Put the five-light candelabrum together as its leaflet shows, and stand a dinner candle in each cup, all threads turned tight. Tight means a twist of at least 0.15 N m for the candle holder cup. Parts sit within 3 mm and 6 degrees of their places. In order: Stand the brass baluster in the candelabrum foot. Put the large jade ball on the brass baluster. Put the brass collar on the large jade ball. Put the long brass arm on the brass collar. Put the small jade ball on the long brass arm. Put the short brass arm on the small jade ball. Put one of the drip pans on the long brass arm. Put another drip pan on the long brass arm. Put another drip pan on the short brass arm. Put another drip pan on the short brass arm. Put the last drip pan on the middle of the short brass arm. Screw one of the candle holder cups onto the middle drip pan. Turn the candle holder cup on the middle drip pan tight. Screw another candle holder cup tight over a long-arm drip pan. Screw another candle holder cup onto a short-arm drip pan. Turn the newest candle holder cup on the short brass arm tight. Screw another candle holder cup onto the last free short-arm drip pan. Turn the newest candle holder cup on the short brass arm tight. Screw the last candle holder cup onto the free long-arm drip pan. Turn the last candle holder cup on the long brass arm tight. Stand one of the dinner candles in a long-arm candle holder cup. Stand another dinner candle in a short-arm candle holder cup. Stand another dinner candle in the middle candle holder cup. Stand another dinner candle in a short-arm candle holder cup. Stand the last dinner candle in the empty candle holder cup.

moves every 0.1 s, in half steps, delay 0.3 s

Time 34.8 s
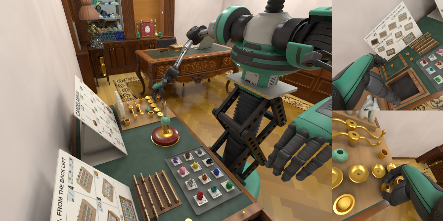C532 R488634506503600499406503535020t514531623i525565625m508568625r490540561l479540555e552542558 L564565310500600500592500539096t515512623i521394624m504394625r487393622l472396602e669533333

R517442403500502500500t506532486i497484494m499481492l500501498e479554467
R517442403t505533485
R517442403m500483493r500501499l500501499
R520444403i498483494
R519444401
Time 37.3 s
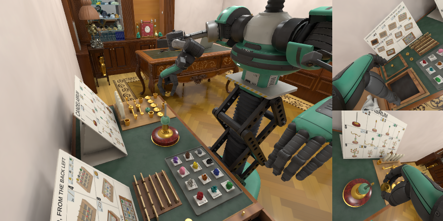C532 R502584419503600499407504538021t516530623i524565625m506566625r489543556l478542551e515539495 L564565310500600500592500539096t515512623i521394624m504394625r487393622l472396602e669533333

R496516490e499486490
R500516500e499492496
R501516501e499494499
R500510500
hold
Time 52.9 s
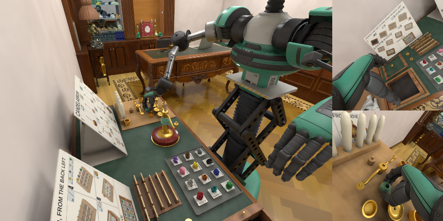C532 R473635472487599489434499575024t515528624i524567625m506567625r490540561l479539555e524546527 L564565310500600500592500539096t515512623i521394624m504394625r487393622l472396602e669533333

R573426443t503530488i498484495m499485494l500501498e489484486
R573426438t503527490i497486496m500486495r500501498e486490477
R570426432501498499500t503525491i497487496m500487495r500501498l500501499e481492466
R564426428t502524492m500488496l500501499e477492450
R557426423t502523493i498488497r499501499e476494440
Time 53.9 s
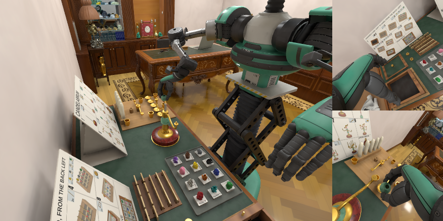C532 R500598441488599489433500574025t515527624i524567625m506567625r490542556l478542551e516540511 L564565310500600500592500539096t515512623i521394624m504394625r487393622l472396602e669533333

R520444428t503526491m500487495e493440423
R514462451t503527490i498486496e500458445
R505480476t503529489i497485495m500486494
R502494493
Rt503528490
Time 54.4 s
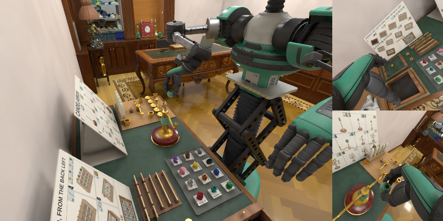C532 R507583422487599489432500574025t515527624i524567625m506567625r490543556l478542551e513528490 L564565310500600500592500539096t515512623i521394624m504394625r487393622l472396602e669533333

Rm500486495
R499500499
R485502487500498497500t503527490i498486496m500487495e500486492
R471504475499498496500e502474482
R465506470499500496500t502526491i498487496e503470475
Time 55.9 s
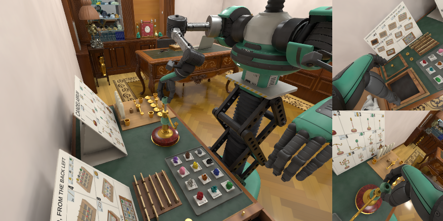C532 R500588414491599487432503573025t515527624i523567625m505566625r490543556l478542551e514523483 L564565310500600500592500539096t515512623i521394624m504394625r487393622l472396602e669533333

R499510501500502497500
R499524501
R500540500
R500550500
R500544500
R501530501
R501514501t501526491i499487496
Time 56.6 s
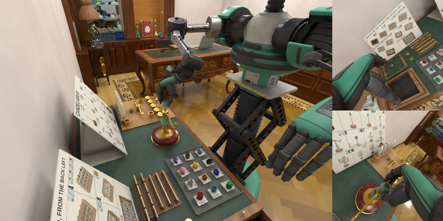C532 R499595414492599487432504574025t515527624i523567625m505566625r490543556l478542551e514527483 L564565310500600500592500539096t515512623i521394624m504394625r487393622l472396602e669533333

hold
hold
hold
R500500500t501514496i499494498m500494498
Rt501500500i499500500m500499500
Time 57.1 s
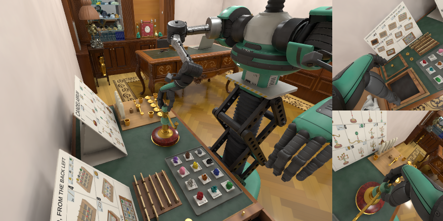C532 R499599414492599487432504574025t514527624i524566625m505566625r490543556l478542551e514529482 L564565310500600500592500539096t515512623i521394624m504394625r487393622l472396602e669533333

R500498500t500499500i500501500m500501500
R501496501t500499500i500502500m500502500
R501494501t500499500i500502500m500502500
R500490503t500498500i500503500m500502500e499486501
R501470507t500494500i500506500m500506500r500499502l501498502
R500452517501498499500i500505500m501505500r500498506l501497503
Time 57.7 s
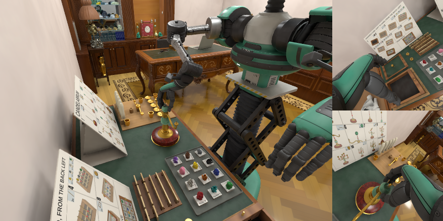C532 R499599414492599487432504574030t514524624i524569625m505569625r490543556l478542551e514529482 L564565310500600500592500539096t515512623i521394624m504394625r487393622l472396602e669533333

R491456548503488497500t501497500r500499505l500498505
R482478582506478497500r500499503
R471500603506472497500m500501500r500500502l500500503
R464514604507472496500r500500502e508486612
R457524600507472496500r500500502l501500502e516490609
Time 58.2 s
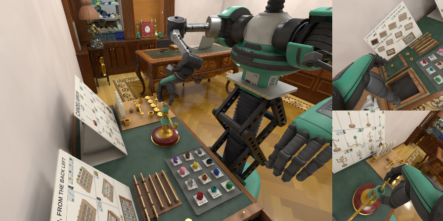C532 R499591421493599488429503570041t515519624i524575625m506574625r490541561l478539555e513523493 L564565310500600500592500539096t515512623i521394624m504394625r487393622l472396602e669533333

R452530591506472497500r500500502e522496601
R446540585509470497500r500500502l500500502e525506590
R439546578509468497500e526508573
R432548571507472499500r500499501l500500501
R431554567506478500500r500499501
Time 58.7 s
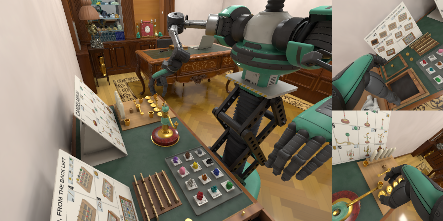C532 R488596446498600492413502550041t515519624i524575625m506575625r490541564l479539558e517522520 L564565310500600500592500539096t515512623i521394624m504394625r487393622l472396602e669533333

R430556562504482501500
R427558560503484500500
R428558555503486500500e504514507
R431556553503488500500
R446544539501490501500
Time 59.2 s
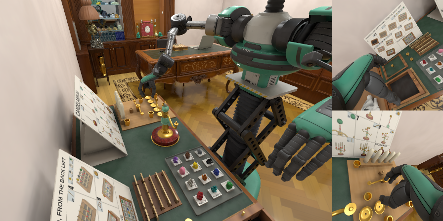C532 R471609464500600498405501530041t515519624i524575625m506575625r490540566l479539560e522525531 L564565310500600500592500539096t515512623i521394624m504394625r487393622l472396602e669533333

R461530526501494501500
R480516511
hold
hold
hold
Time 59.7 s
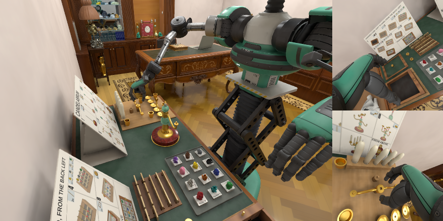C532 R457620475501600500402501521041t515519624i524575625m506575625r490540566l479539560e522528531 L564565310500600500592500539096t515512623i521394624m504394625r487393622l472396602e669533333

hold
R501520501
R500542503
R500552503
R500544500
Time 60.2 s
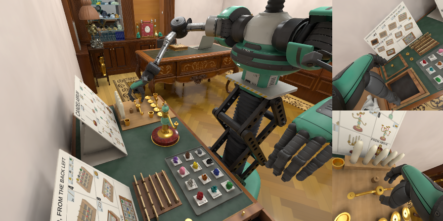C532 R457621475500600500402500521041t515519624i524575625m506575625r490540566l479539560e522529530 L564565310500600500592500539096t515512623i521394624m504394625r487393622l472396602e669533333

R500526500
Re497498494
hold
hold
Rt500503500i499498500m500498500
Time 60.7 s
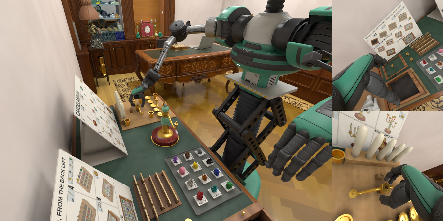C532 R457631475500600500402500521041t515519624i524575625m506575625r490540566l479539560e521533527 L564565310500600500592500539096t515512623i521394624m504394625r487393622l472396602e669533333

Rt500508500i499492500m500492500
Rt500512500i500489500m500489500
Rt500505500i500495500m500495500
Rt501511497i499496499m500496498r500500499l500500499
Rt503526490i498489496m500489495r500500497l501500498
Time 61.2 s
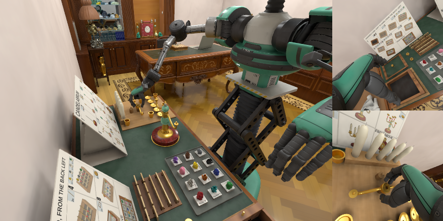C532 R457631475500600500402500521027t515526624i524568625m506568625r490540566l479539560e520532527 L564565310500600500592500539096t515512623i521394624m504394625r487393622l472396602e669533333

Rt505540481i497480493m499481491l501500497
Rt504539480i498479492m499480491r500500497
R500494500t504540480i497477492m499479491r500500497l501500497
R499472499r500500497
R499448493500496500500t504538481i497478492r500500497l500500498
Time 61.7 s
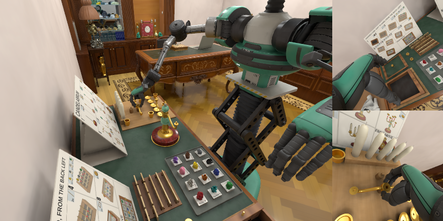C532 R457631475500600500402500521020t516531623i523566625m505566624r490540563l479539557e521532527 L564565310500600500592500539096t515512623i521394624m504394625r487393622l472396602e669533333

R499430470500482500500t503537482i498479492m501481491r500500497l500500498
R502426445500466500500t503534484i498481493m501483492l500501498
R504422424500454500500t502532486i497483494m501484493r499501498l500501498e497462497
R506424414500448500500t502530488i497484495m500485494
R509426411500446500500t501528489i497485495m500486494l500501499
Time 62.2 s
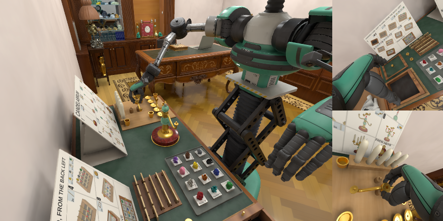C532 R457619470500600500400500510020t516530624i524565625m506566625r491540558l479539553e522528530 L564565310500600500592500539096t515512623i521394624m504394625r487393622l472396602e669533333

R517430411500446500500t501527489r500501499
R524430413500440500500t501526490i498486495m500487494l500501499
R534434414501432499500r500501499l500501499e493468481
R544442419499426499500e495466483
R552450425499424499500t502528489m499486494r500502499e496476487
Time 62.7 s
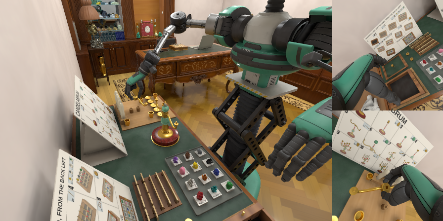C532 R460600447499600501407500463021t516530624i524565625m506566625r490541557l478541552e520520527 L564565310500600500592500539096t515512623i521394624m504394625r487393622l472396602e669533333

R564456428499426499500e495488486
R573460429499428499500t503529488i497485495m499485494e493492481 Le500502500
R582464432499432499500
R582468438500440500500
R569478450500454500500
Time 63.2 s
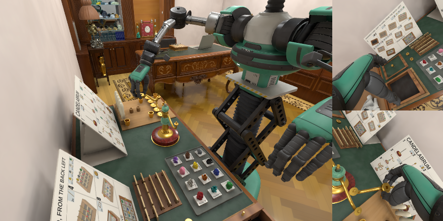C532 R474588427499600500448500414021t515530624i525565625m505566625r490543556l478542551e519514522 L564565310500600500592500539096t515512623i521394624m504394625r487393622l472396602e669533333

R549486467499470499500
R524494485499484499500
hold
hold
hold
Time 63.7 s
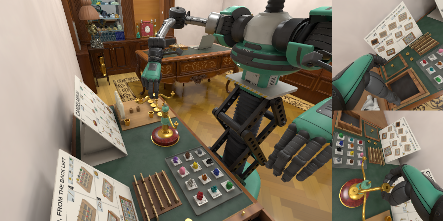C532 R489582416499600499482499402020t515530624i524565625m505566625r490543556l478542551e517515518 L564565310500600500592500539096t515512623i521394624m504394625r487393622l472396602e669533333

R527500496500496500500
R551504492500492500500e500492500
R554510492500490500500e499494496
R538514494
R518520496500496500500
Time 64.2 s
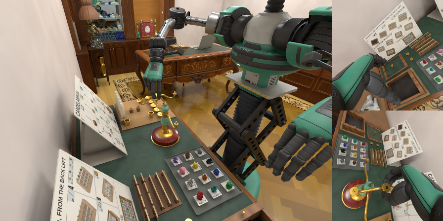C532 R494583415499600499485499401020t515530624i524565625m505566625r490543556l478542551e517515518 L564565310500600500592500539096t515512623i521394624m504394625r487393622l472396602e669533333

R507522499
R500524500
R500520500
R500512500
hold
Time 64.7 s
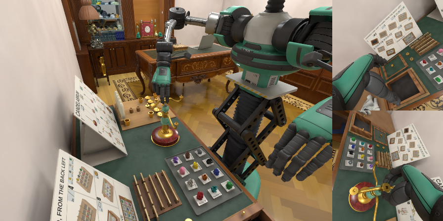C532 R499588414499600500488499401020t515530624i524565625m505566625r490543556l478542551e517516517 L564565310500600500592500539096t515512623i521394624m504394625r487393622l472396602e669533333

hold
hold
R501504501
R501510501
R501512501
R500512500
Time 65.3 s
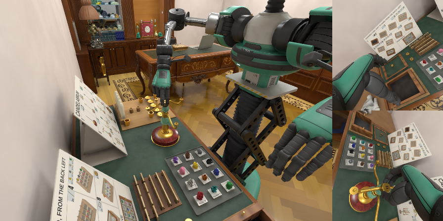C532 R499590414499600499488499401020t515530624i524565625m505566625r490543556l478542551e517517517 L564565310500600500592500539096t515512623i521394624m504394625r487393622l472396602e669533333

hold
hold
hold
Rt502530488i497484494
R500502500t501523492i498488496m500489495
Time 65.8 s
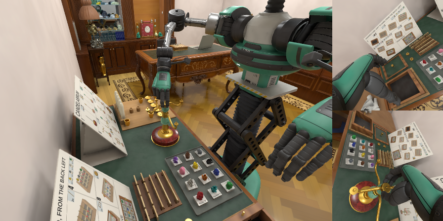C532 R499592414499600499488499401020t515530624i524565625m505566625r490543556l478542551e516518517 L564565310500600500592500539096t515512623i521394624m504394625r487393622l472396602e669533333

Rt500508498i499496499m500496499
R501500501t500499500i500501500m500501500
Rt500499500i500501500m500501500
R500498500t500499500i500502500m500502500
R500496500t500498500i500502500m500502500
R500490500t500494500i500506500m500506500r500499501l500499501
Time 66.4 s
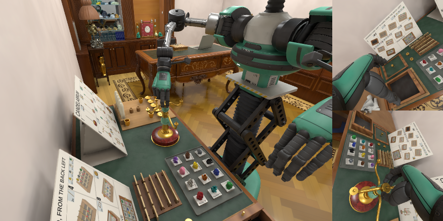C532 R499592414499600499488499401024t515528624i524567625m505567625r490543556l478542551e516518517 L564565310500600500592500539096t515512623i521394624m504394625r487393622l472396602e669533333

R500478500t500492500i500507500m501507500r500499502
R500464500t500494500i500505500m501504500r500498506l501498505
R500462500r500499504l501499504e503482503
R499468501r500497504l501498504e503482503
R500482500r500498503l500500504
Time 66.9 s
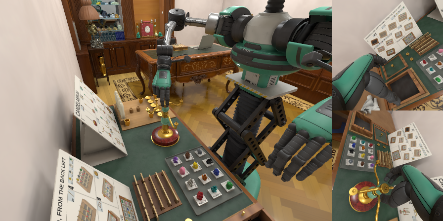C532 R499588414499600499488499401039t515520624i524574625m506574625r490542558l478540553e517516517 L564565310500600500592500539096t515512623i521394624m504394625r487393622l472396602e669533333

Rr500499503
Rl500500502
Rr500500502l500500501
Rr500500501
Rt500497501i499505501m500496498
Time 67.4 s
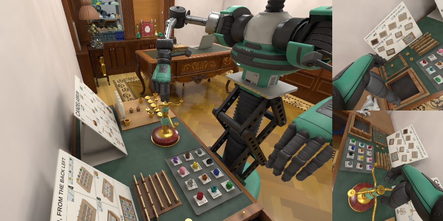C532 R499584414499600499488499401040t515519624i524574625m506574625r490539565l478539559e517514518 L564565310500600500592500539096t515512623i521394624m504394625r487393622l472396602e669533333

Rt500487502i497515502m499483488
Rt500477501i495523501m499471468r500501501
Rt500474498i494524497m500476459
Rt500482497i494515496m501489465
hold
Rt500496499m501500493
hold
